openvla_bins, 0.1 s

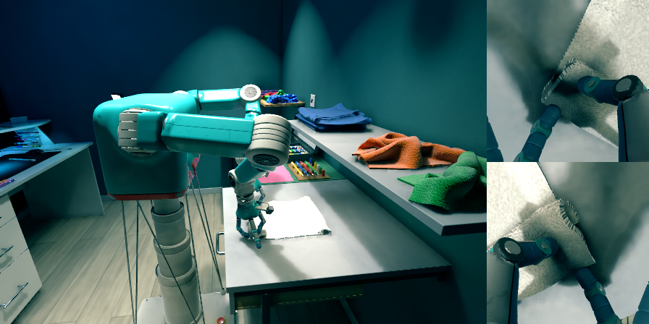R 32 249 893, 17 93 33, -96 23 -14, 26, tips 0 -20 123, 96 0 108, 0 19 123, -91 0 113. L 46 177 1095, 17 93 32, 96 -8 -26, 25, tips 0 20 123, 96 0 108, 0 -18 122, -96 0 109. Base. Camera 1298, -3 -94 -33

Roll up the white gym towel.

128 128 128 128 128 128 35 128 129 128 128 128 128 128 128 128 128 128 128 128 128 128 128 128 128 38 128 127 128 128 128 128 128 128 128 128 128 128 128 128 128
